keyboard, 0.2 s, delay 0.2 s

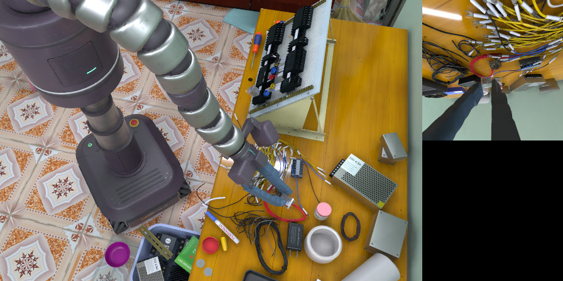R 172 1007 389, 66 67 -35, 44 3 90, 25. Camera 1076, -3 87 49, 100 4 0

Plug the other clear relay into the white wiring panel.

> a18 r14 w34 k5 q3 j4 x25
